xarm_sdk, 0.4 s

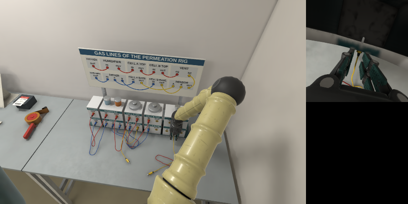R 627 -603 926, 7 -2 -100, -45 -89 -1, 26. Camera -8 -194 1945, 69 -25 -68, -32 -95 3
arm.set_servo_cartesian([627.3, -602.8, 926.4, -179.4, -4.3, -27.1])
arm.set_gripper_position(194)

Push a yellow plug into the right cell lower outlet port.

arm.set_servo_cartesian([596.9, -584.1, 945.1, -179.4, -4.1, -21.3])
